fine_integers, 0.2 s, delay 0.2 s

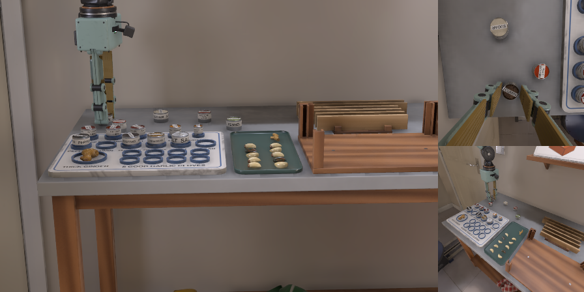R 731 -478 34, 0 0 -100, -99 17 0, 46. Camera -1025 -741 472, 96 -1 -29, -2 -100 -1
73093,-47825,3382,20228,-24012,1,4588

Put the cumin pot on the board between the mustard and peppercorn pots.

73104,-47830,3369,20191,-24083,32,3488
